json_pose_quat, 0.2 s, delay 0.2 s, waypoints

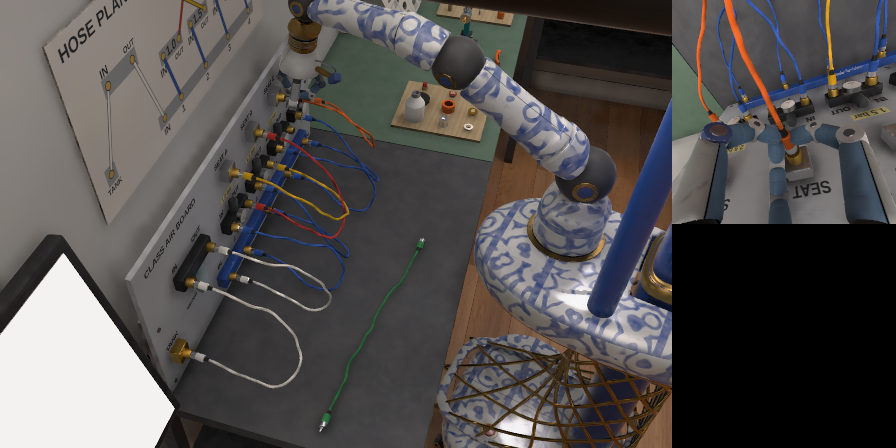R 685 67 1094, 15 2 -99, 57 82 10, 7, tips 0 -12 131, 10 9 132, -9 -4 130. Base. Camera -54 1099 2029, 36 -59 -72, -86 -52 -1
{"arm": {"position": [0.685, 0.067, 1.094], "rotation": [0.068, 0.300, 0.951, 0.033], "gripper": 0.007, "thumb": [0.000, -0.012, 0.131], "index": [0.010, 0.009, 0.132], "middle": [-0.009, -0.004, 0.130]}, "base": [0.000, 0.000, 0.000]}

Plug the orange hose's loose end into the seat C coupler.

{"arm": {"position": [0.697, 0.071, 1.094], "rotation": [0.069, 0.300, 0.951, 0.034], "gripper": 0.000, "thumb": [0.000, 0.003, 0.120], "index": [-0.011, -0.006, 0.113], "middle": [0.011, -0.006, 0.114]}}
